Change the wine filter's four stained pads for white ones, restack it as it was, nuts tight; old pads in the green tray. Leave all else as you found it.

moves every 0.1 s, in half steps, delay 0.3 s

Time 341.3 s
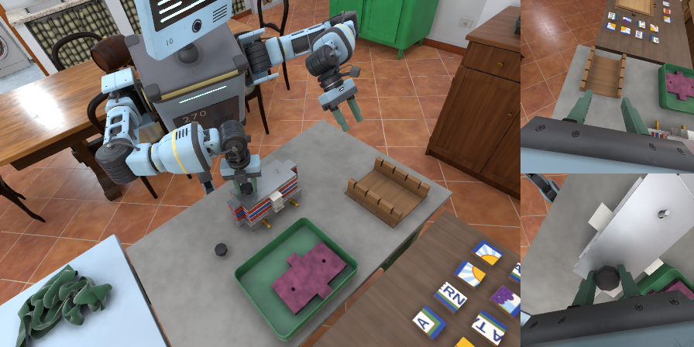C547 R464675391500600500598500481038e387624386 L552650427540577450421500438052e561616524

R497500498500610500500
R496500500500610500500e494498499
R496500500500610500500
R496500500500608500500e496492500
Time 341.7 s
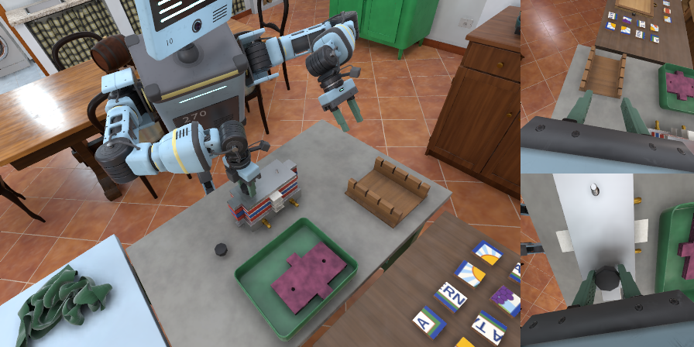C547 R465675391500600500552500414038e387623386 L552650427539577450421500438052e561616524

R496500500500608500500
R494500501500610500500
R496500502502610501500e497490501
R496500502502610501500
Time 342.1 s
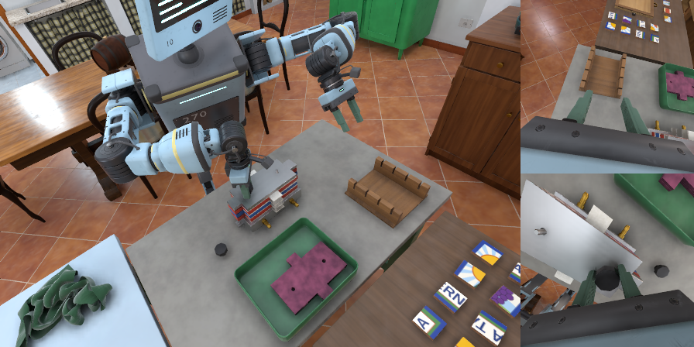C547 R465675391500600500472500404038e387622386 L552650427540577450421500438052e561616524

R496500502502608501500
R496500502503610499500
R498500503501610498500e496492500
R498500503501608498500
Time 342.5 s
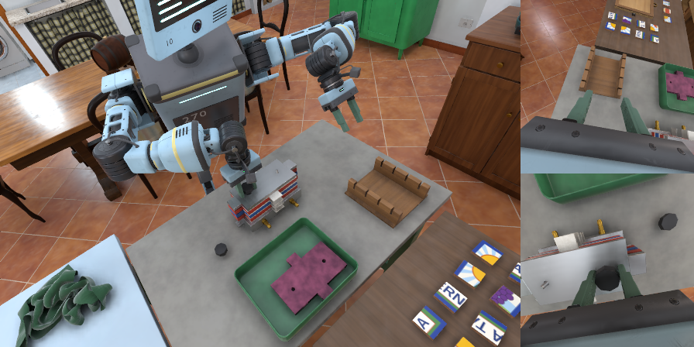C547 R464675391500600499410500456038e387620386 L552650426539577450421500438052e561616524

R498500503501608498500
R498500503501602498500
R499500502501592498500e497488501
R501500503501572498500
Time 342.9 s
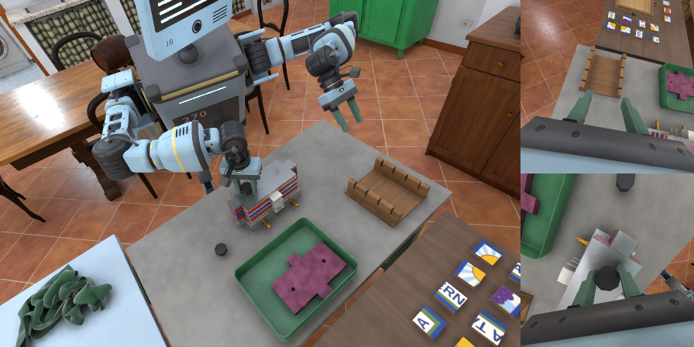C547 R464675391499600500407500536038e387619386 L552650426539577450421500438052e561616524

R501500503500552500500
R501500503500528500500
hold
hold
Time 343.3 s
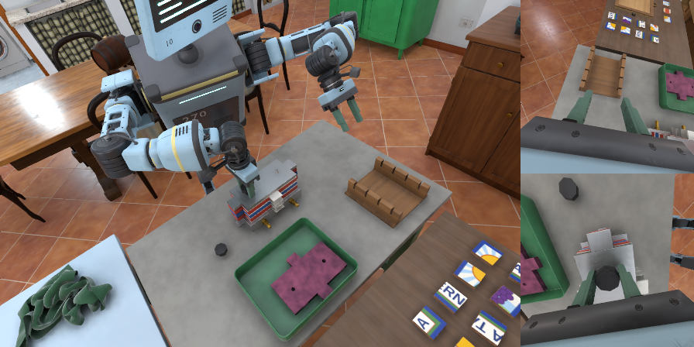C547 R464675391500600500445500583038e387618386 L552650427540577450421500438052e561616524

R499500502500480500514
R501500503500458500500
R502500501498436499500
R500498500500418500500
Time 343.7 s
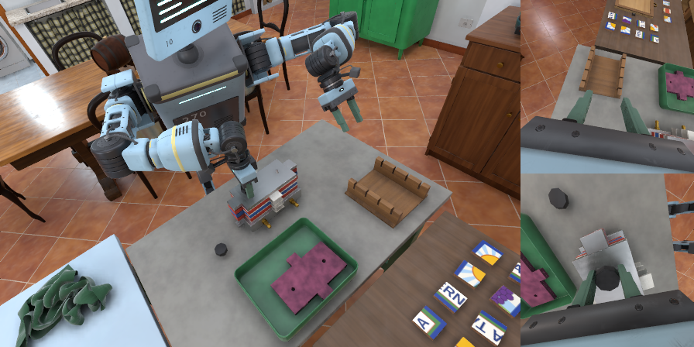C547 R464675391499600500450500587038e387618386 L552650426540577450421500438052e561616524

R498500499500404500500e498504499
R498502499500396500500
R500500500500392500500
R500500500500392500500e498506499
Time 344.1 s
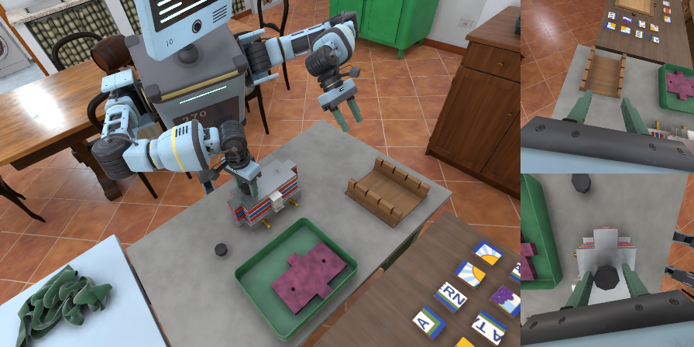C547 R464675391500600500413500550052e387619386 L552650427540577450421500438052e561616524

R500500500500392500500
R500500500500392500500e500500500
R500500500500392500500
R500500500500392500500
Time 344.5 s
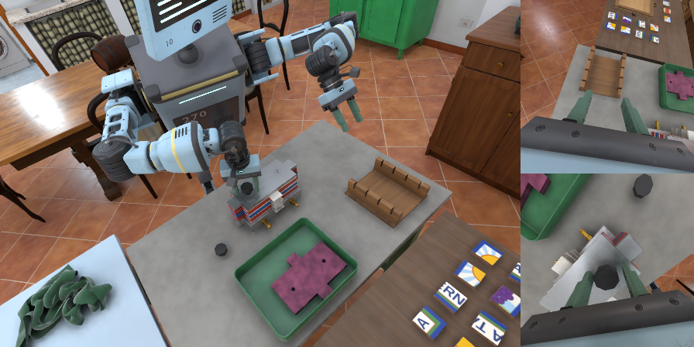C547 R464675391500600500404500471052e386621386 L552650427539577450421500438052e561616524

R500500500500392500500e500502500
R501500498498394499500
R500500500497392501500
R500500500499392502500
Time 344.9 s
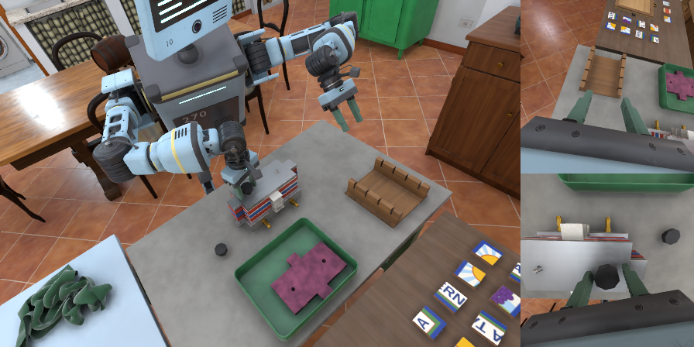C547 R464675391500600501455501410052e387622386 L552650427540577450421500438052e561616524

R500500500500392500500e500498500
R500500500500392500500
R500500500500392500500
R500500500500392500500
